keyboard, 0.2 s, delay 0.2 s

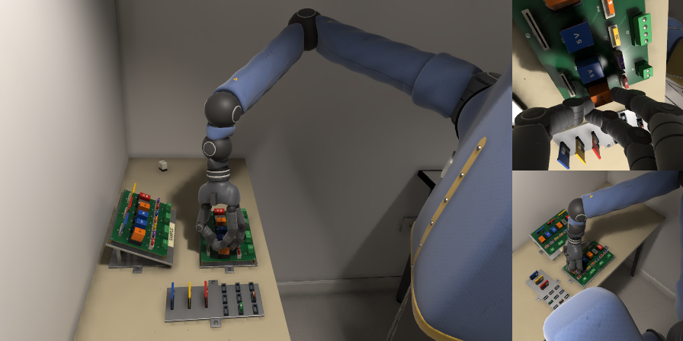R -44 683 848, 9 96 -27, 96 -16 -23, 2, tips 0 -16 174, 15 25 179, -15 -7 171. Base. Camera 748, 3 47 88, 100 -7 0

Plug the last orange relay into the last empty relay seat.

> x2
